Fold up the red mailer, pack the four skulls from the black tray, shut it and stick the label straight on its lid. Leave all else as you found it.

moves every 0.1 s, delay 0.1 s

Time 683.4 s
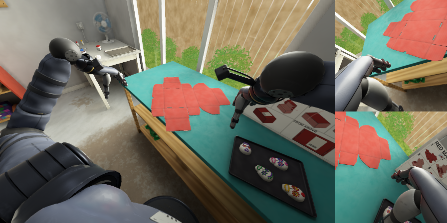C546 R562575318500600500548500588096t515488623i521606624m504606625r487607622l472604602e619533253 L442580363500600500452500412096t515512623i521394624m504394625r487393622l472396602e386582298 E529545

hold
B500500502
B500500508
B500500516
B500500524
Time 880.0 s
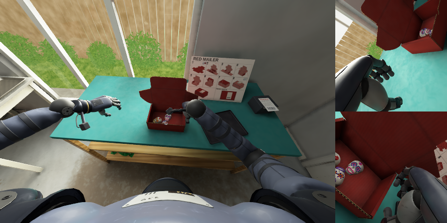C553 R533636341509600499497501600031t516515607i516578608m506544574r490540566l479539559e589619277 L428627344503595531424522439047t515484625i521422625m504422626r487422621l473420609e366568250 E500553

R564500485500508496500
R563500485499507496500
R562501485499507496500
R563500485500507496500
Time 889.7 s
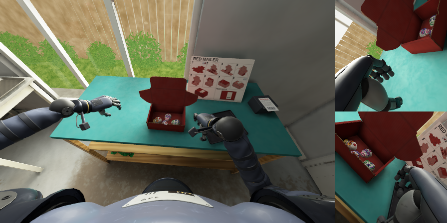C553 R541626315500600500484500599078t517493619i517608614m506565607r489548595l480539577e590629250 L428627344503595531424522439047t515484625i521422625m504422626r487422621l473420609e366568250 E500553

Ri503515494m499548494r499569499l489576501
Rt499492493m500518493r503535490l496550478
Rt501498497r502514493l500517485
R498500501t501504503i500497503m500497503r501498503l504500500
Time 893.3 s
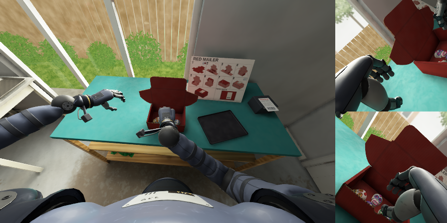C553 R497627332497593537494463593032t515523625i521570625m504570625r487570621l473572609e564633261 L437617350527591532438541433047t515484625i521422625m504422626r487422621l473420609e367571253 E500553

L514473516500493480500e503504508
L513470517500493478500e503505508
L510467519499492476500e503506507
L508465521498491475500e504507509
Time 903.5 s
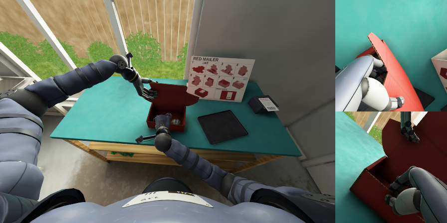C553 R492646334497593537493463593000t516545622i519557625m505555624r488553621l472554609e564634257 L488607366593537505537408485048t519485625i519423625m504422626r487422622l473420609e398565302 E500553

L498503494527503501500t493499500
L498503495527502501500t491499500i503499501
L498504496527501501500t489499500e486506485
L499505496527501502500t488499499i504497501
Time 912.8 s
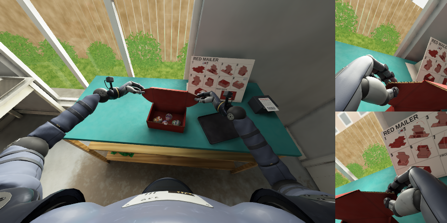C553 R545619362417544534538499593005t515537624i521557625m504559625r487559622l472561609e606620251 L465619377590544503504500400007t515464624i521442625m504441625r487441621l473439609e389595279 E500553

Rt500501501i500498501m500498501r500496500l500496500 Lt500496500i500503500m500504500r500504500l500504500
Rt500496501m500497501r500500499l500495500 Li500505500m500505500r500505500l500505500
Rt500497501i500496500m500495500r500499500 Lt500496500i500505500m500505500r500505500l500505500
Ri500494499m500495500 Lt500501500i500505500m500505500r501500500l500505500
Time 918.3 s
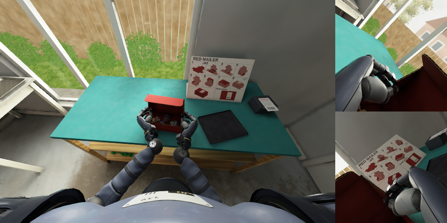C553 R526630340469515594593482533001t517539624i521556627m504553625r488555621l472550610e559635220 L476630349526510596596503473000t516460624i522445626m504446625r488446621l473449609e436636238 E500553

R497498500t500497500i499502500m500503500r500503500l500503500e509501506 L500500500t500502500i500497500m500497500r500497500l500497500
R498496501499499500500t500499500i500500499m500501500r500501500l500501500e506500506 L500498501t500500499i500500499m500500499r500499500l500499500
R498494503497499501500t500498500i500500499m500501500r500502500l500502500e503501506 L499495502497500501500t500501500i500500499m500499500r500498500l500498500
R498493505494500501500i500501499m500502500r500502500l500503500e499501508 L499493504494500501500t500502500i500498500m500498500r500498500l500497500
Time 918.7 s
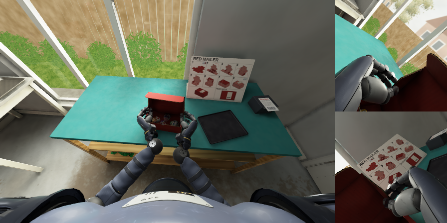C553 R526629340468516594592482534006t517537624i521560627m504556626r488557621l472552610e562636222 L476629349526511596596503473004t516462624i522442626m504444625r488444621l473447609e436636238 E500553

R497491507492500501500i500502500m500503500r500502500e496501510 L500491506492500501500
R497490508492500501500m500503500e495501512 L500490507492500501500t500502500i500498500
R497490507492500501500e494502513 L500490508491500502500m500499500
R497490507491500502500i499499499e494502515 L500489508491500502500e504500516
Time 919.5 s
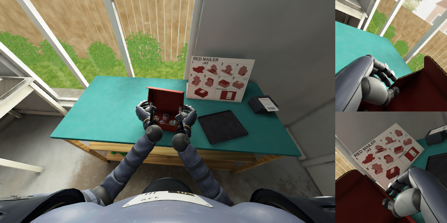C553 R524622346467536587593495537009t517536624i520562626m504559626r488559621l472555610e559637233 L476622354525534590596501473009t516464624i522438626m504442625r487442621l473445609e440636247 E500553

Ri501498500
hold
Li499503499
Rt500499500i500501500m500502500r500501500l500502500 Lt500503500i499500499m500497500r500497500l500496500
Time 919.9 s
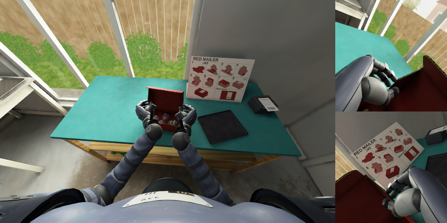C553 R523622346467537587593495537009t517536624i521561627m504558626r488559621l472555610e559637234 L476622354525535590596501473009t516464624i522439626m504442625r487442621l473445609e440636248 E500553

R503499501499498500500t499497500i500502499m500503500r500503500l501507500 L495499502499506501500t499503500l500493500e481497504
R507498501497496501500i500500499r500502500l499508500e515500507 L488498504497513501500t499504500i499499499r500496501l499491500e461494505
R508497502496495501500t498495500i500502498m500504499r500504501l500508500e522499511 L484497505496517501500t499504501i499498500m500497501r500496501l499493500e455491504
R509497502496495500500t499497501i500500499m500502500e522498511 L484497505496518502500t499504500i499497500m500497501r500496501l500495500e455488503
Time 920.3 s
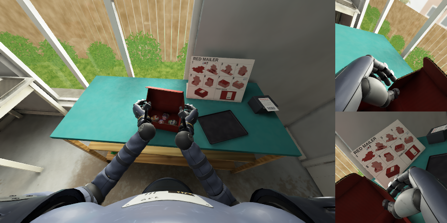C553 R525621346463539584591497541014t516533624i521563626m504561626r488561621l472562610e562637235 L473622355536538585592501461014t516467624i521438625m504439625r487438621l473437609e432634249 E500553

R510498503497495500500t499495500i500503499m500504500r500505500l501505500e524497511 L486497506497517502500t500504500i499496500m500496500r500496500l500496500e456485504
R510498503497494500500i500503499e526496510 L487498507498516501500t500502500m500498500r500498500e457482505
R510499503498493500500t500495500i500505500m500505500r500505500l500505500e525495507 L488498508499516500500t500504500i500495500m500496500r500496500l500496500
R509499504500493500500t500497500i500502501m500503500r500503500e523495504 L488499508500516500500i501498500
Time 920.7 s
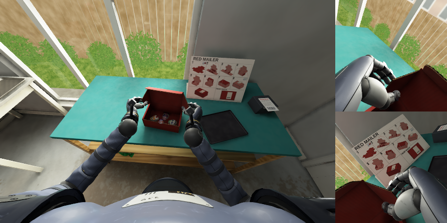C553 R529620347456543579587499549022t515528624i521566624m504565626r488566621l472567610e572636240 L468621358556543571579501438022t515471624i520434625m504435625r487434622l472432609e412628251 E500553

R508499504500494500500t500496500i500503501m500504500r500504500l500504500e522495503 L489499509500516501500t500505500i501497501m500495500r500495500l500496500
R508498505500494500500e520494504 L491498509500515500500r500497500l500497500
R506498508500494500500 L496498511500511500500
R502498511500495500500 L502498512500508500500
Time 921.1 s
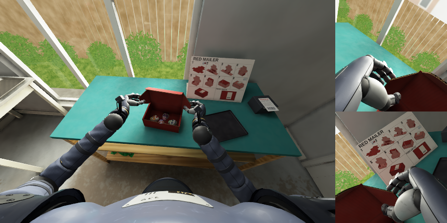C553 R532620349448543574582499558030t515524624i521570625m504569626r488570621l472572610e582633242 L464620361570543557563501422031t515476624i521430626m504430625r487430622l473428609e396617254 E500553

R501499508 L503499509500505500500
R500499503500499500500
hold
hold
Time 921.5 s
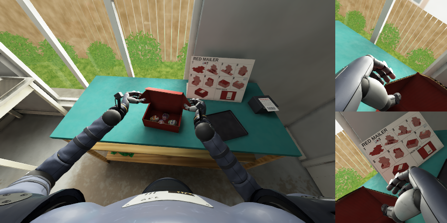C553 R532620352446543572580499561031t515524624i521570625m504570626r488570621l472572610e585632244 L465620364574542553558501418032t515476624i521430626m504430625r487429622l473428609e393614257 E500553

hold
hold
R500501500
R500501500 L501500500
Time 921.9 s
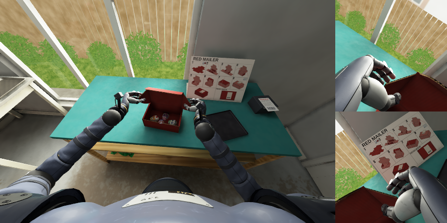C553 R532620352446543572580499560031t515524624i521570625m504570626r488570621l472572610e585632244 L465620364574542553558501418032t515477624i521430626m504430625r487429622l473428609e393614257 E500553

hold
hold
R501501499501502499500t500502500i500498500m500497500r500498500l500498500 L498501502t500498500i500502500m500502500r500502500l500502500
R502501497502504499500t500504500m500499500r500494500l500495500 L496501504501500500500t500495499i500503499m500501500r500506500l500506500
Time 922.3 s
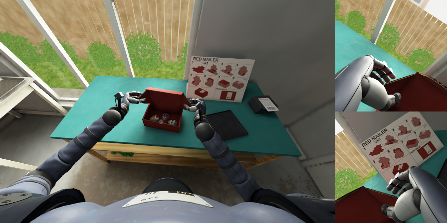C553 R533620352446543573580499560031t515524624i521570625m504570626r488570621l472572610e585632244 L465620364574542553558501418032t515476624i521430626m504430625r487429622l473428609e394614258 E500553

Rt500508498i500496499m500498499l500495500 L496500503t500496500i500505500m500503500r500504500l500503500
Rt500505500i500495500m500496500 L498500501t500496500i500504500m500505500r500504500l500504500
Rt500501500i500499500m500498500 Lt500500501i500501500m500502500
Rt500503500i500498500m500498500 Lt500496499i500502499m500501499
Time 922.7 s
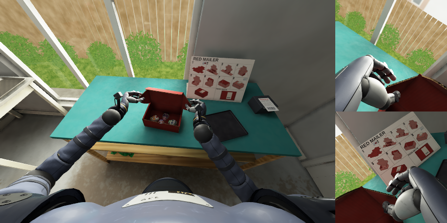C553 R533620351449542575582497558020t515530624i521565625m504566625r488565621l472567610e583633243 L464620365574542553558502418023t515472624i521435626m504434625r487434622l473432609e394614258 E500553

Rt500499500i500501500 Lt500499500i500501500m500502500
Rt500503499i500497499m500498499 Lt500496499i500503500m500502500
Rt500499500i500498500m500498500 Lt501494498i500504499m500502500
Rt500501500i500499500m500499500 Lt500501500i501500500m500499500
Rt500505499i500499500 Lt500502501i500498500m500500501
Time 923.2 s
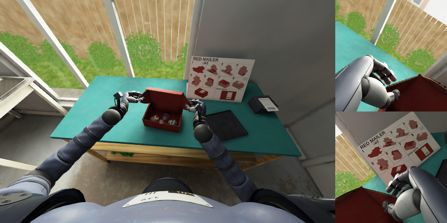C553 R533620351449542575582497558017t515531623i521563625m504564625r488564621l472567610e583633243 L464620365574542553558502418015t516467623i521439625m504436625r487435622l473433609e393614258 E500553

Rt500500501i500499500m500497500r500497500l500496500 Lt499501502i500501501m500504501r500504500l500504500
Rt500502501i500497500m500496500r500496500 Lt500498501m500505500
Lt500496499i500502500m500502499
Rt500499500i500501500m500501500 Lt500499500i500501500m500501500
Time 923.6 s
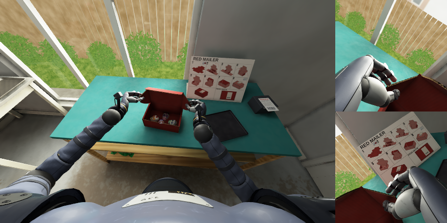C553 R533620351449542575582497558013t515533624i521562625m504561625r488561621l472563610e583633243 L464620365574542553558502418014t515468625i521439626m504439626r487439622l473437609e393614258 E500553

Rt500505499i500498500m500499500 Lt500499500
Rt500501499i500501500m500500501 Lm500501500
Rt500506499i500498500m500498500
Rt501508498i500496499m500498499
Rt500500501i500498501m500496500r500497500l500496500 Lt500496500i500504500m500504500r500504500l500504500
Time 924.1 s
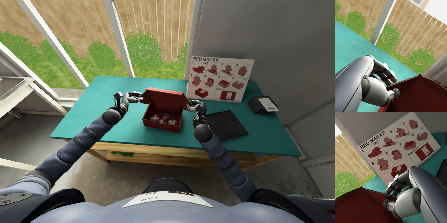C553 R533620351449542575582497558010t515536623i521561625m504560626r488560621l472563610e583633243 L464620365574542553558502418012t515467624i521439626m504440625r487439622l473437609e393614258 E500553

Rt500499501i500497500r500496500 Lt500496499i500503499m500501500
Ri500497501 Lt500497500i500504500m500503500l500503500
Rt500502499i500498499m500499499 Lt500497499i500502499
Rt500508498i500497499m500498499 Lt500494498i500504499m500502499
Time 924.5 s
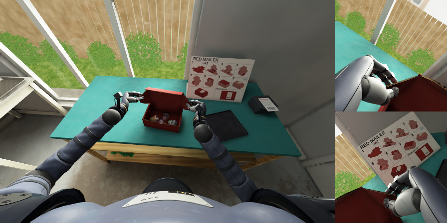C553 R533620351449542575582497558005t515537624i521557625m504557626r488557621l472559610e583633243 L464620365574542553558502418006t515463624i521443625m504442625r487443622l473441609e393614258 E500553

Rt501510497i500496498 Lt500499500i500501500m500501500
Rm500498499r500495500l500495500 Lt500496499i500502500m500501500r500505500l500505500
R501500501500499500500t501506498m500497499r500499500 L500500498501499500500t501493498i500504499m500502500
R502500502500497500500r500498499 L501500496501498500500
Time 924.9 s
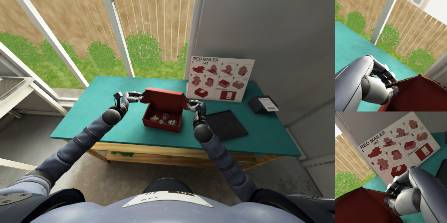C553 R533620351449542575582497558000t515541623i521555624m504556625r487557622l472558610e583633243 L464620365574542553558502418002t515461624i521444625m504443625r487444622l473442609e393614258 E500553

R504500503500496500500r500498499 L502500493500497500500i499505498m500502499l500503500
R504500503500496501500r500498499 L502500492499496500500t500493497r500503499
R504500503500496500500 L503500491500495500500t500493498
R504500504500495500500t500507498 L503500491500495500500i500504499
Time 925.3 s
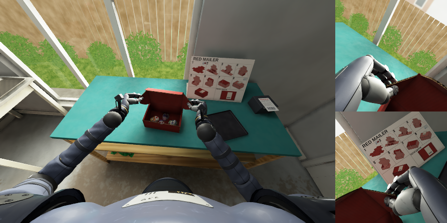C553 R534620352444542572579498562000t516540623i521555624m504556625r487556622l472554610e587631244 L464620363571542556561502421000t515460623i521445625m504445625r487447622l473447609e395616255 E500553

R505500504500495500500 L503500491500495500500
R504500504500496500500 L503500491500495500500
R504500504500496500500 L503501491500495500500t501492498
R503500503499495500500 L502501492500495500500t501492497
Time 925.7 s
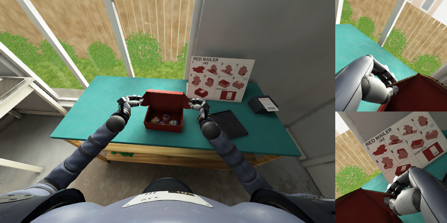C553 R535620354440542568574497567000t515541623i521555624m504556625r487556621l472554610e593629245 L465620359567542562567502426000t515460624i521445625m504445625r487447622l473447609e400621251 E500553

R502500502 L501500495t500492497i500505498l500501500
Lr501503499e499500501
L500500500
hold
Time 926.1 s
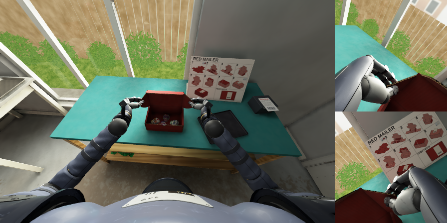C553 R536620355437542565571498571000t515540624i521555624m504556625r487556622l472554610e596627246 L466620357564542565571502429000t515460624i521446625m504445624r487447622l473448609e402623249 E500553

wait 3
Ri499498500
L500499500
hold
Rt501508498i500497499m500497499l500499500
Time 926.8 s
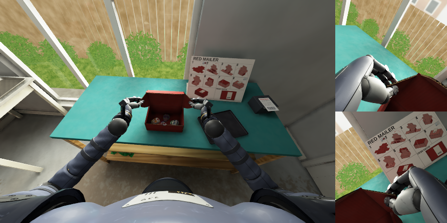C553 R536620355437542565571498571000t515541624i520555625m504556625r487556622l472554610e596627246 L466620357564542565570502429000t515460624i521446625m504445624r487447622l473448609e402622250 E500553

hold
R499501498500501500500t500504499i500499500m500498500r500499500 L500500500500499500500
R496502495500503500500t500500499i499500500m500500499r500499500l500501500 L501499499500497499500
R493503493500504500500t500499500i500501500m500501500r500501500l500502500 L503499498500494499500
R492503492500505500500t500498500i500502500m500503500r500503500l500503500e485507493 L505500498500492500500t500491497m500501500
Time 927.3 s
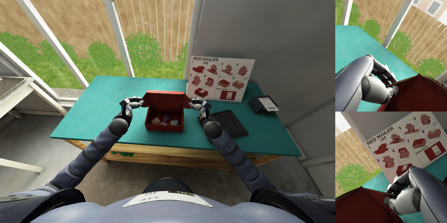C553 R535620353439542567573497568001t515540624i520556625m504556625r487556622l472553610e594628245 L466620357562542567573502431000t515460624i521446625m504445624r487447622l473448609e403623249 E500553

R491503492501506500500t500497500i500503500m500504500r500505500l500504500e481508492 L507501496501490500500i499504499
R490501492502507501500t500495500i500504500m500505500r500506500l500506500e476510490 L509502494502487499500
R490502491502508501500t500494500i500505500m500504500l500509500e474510489 L510502493502486499500
R489502491502507500500t500494500i500505499m500503500 L510502493502485499500
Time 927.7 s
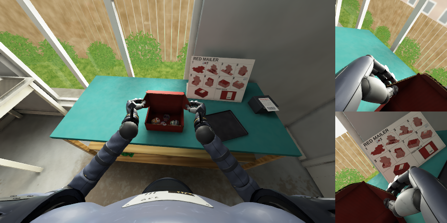C553 R532621350445540573579497561009t515536624i520561626m504561625r487562622l472559610e586632241 L469620355550540577583503445000t515460624i521445625m504445625r487447622l473448609e415630247 E500553

R488503493502506500500i501503500 L510502494502485498500i500505498e538511496
R488503494502506501500t500498501 L511503494502485498500e532507500
R489503494502506500500 L511504494502486499500e523504506
R489504494503505500500e487502496 L509504495502488499500e515501510
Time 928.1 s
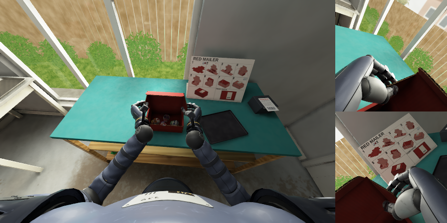C553 R527622347453538580585496552018t515531624i521565626m504563625r487563622l472565610e575635237 L472621352532536588594502465000t515460623i521445625m504445625r487447622l473448609e431635246 E500553

R489503496503504500500i500498499e493501500 L508503496502489499500e511500512
R490503497503503500500e495501501 L508503496502490499500e513500510
R492503497502502501500i500497499e497501501 L506503497502493499500e512501505
Ri499496500 L503501498501497499500e507500501
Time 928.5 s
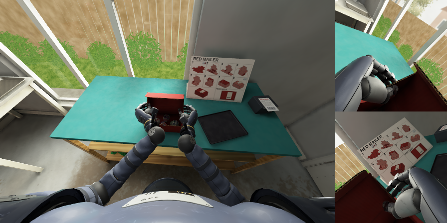C553 R523624345458534584588493547018t515531625i522566625m504563625r487563622l472565610e571636236 L475622351517533593598502481000t515459623i521445625m504445625r488448622l473448609e437635250 E500553

R499500500500500500500 L501501500e502500501
Ri499495499
Ri500495499
Ri500495499
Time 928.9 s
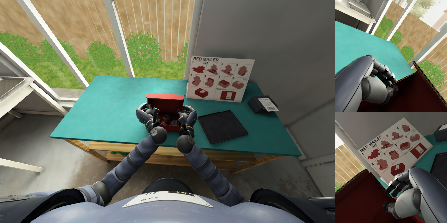C553 R522624345458534584588493547017t515531625i521565626m504563625r487563622l472565610e571636237 L475622351516532593599501483000t515459623i521445625m504445625r488448622l473448609e439635250 E500553

Ri500495499 L500500500
hold
hold
hold
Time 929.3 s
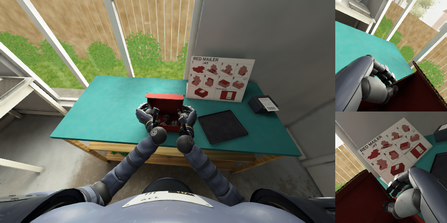C553 R522624345458534584588494547016t515531625i521563625m504563625r487563622l472565610e571636236 L475622350516532593598501483000t515459623i521445625m504445625r488448622l473448609e438635250 E500553

R500504496503500500500 L500504496503499500500
R501509493506500499500 L500508492506499500500
R501510492507499499500 L500509490506500500500
R500510492507499500500i500498499 L500510491507500499500
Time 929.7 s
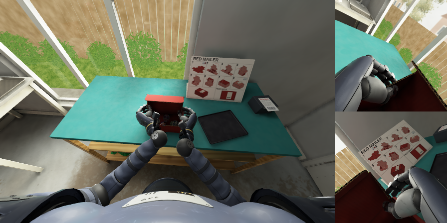C553 R523626343458529586588490546016t515531625i521561625m504563625r487563622l472565610e572636234 L475624348515527595599502484000t515459623i521445625m504445625r488448622l473448609e437635248 E500553

R501511493507500500500 L500511492507500499500
R501512493507500500500i500499500 L500512492507500500500
R500512493508500500500 L499512492507500500500
R500511494507500499500 L499512493507500499500
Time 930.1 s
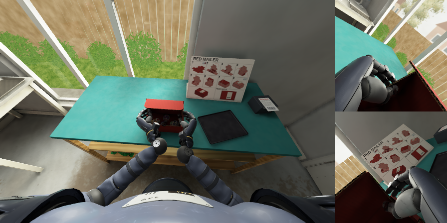C553 R523630340458520589588485545016t515531625i521561625m504563625r487563622l472565610e575635229 L475628345515516598599503484000t516459623i521444625m504445625r488448622l473448609e435636244 E500553

R499507497504500499500i500500499 L500508496
L501503498501500500500
hold
Ri500499500
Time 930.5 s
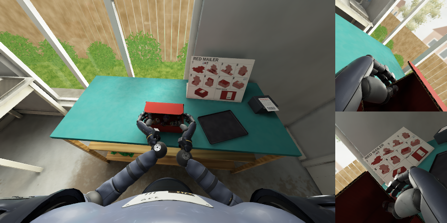C553 R523633339458515589588482544016t515531625i521563625m504563625r487563622l472565610e576635228 L475630343515510598599504485000t516459623i521444625m504445625r488448622l473448609e433636242 E500553

hold
Ri500499501
R500499500
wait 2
R502499500 L498500500
R504499499i500501500 L497500500t499493498i500507498r500503499
R506499496 L497501500
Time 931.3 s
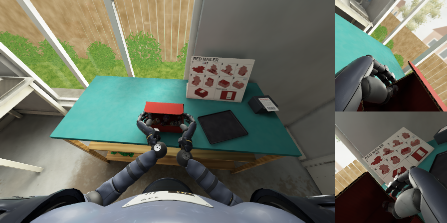C553 R523632339458515589588482544016t515531625i521562626m504563625r487563622l472565610e576635228 L475630343515510598599503485000t516459623i521444625m504445625r488448622l473448609e433636242 E500553

R508498491 L497501500
R510496485i500499500
R512491482499499499500t500496500i500503500m500503500r500504500l501504500 L499501500
R518479487492494494500t500487500i500511500m500512500r501511500l500511500
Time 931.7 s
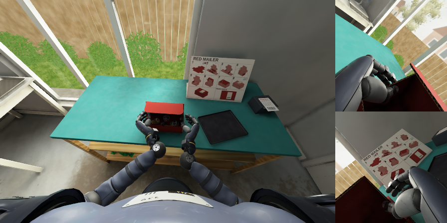C553 R527631335458515589588482544017t515531625i521563626m504563625r487563622l472565610e580633224 L474630343515510598599504485000t516460624i522446625m504445625r487448622l473448609e432635242 E500553

R523466495486489489500t500497500i500503500m500503500r500503500l500503500e543485504
R519460502483487487500t500492500i500508500m500508500r500508500l500508500e547483526
R510462507482486485500t500499500i500501500m500501500r500501500l500501500e540484546
R497466510480485484500t500490500i500510500m500510500r500510500l500511500e525487563
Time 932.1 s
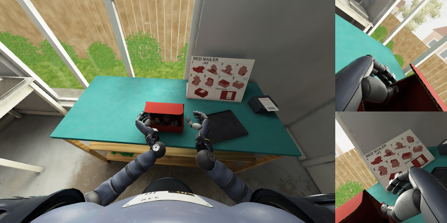C553 R535619331450537578578480559030t515524625i521569626m504569625r487570622l472571610e596627226 L473630343515510598599504485000t515460624i522446625m504445625r487448622l473448609e432635242 E500553

R486470513479484484500t500484500i500516500m500516500r500514500l500516499e506490577
R479472515480484484500t500483500i500517500m500517500r500515500l501515499e490488585
R477473516480484484500r500512500l501508499
R477473516479484484500l501502499
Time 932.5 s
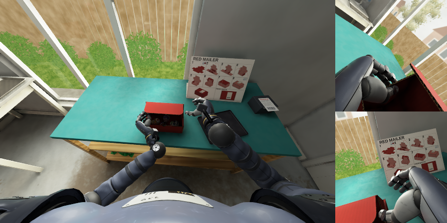C553 R530606336448569550557484580061t515509625i521585626m504585625r487584622l472589609e600622258 L473631343515510598599504485000t516460624i522446625m504445625r487448622l473448609e432635242 E500553

R476473516479484484500l500502499
R473478515481484484500e466461566
R468485514482485485500e472455556
R462497511483487487500e476455545
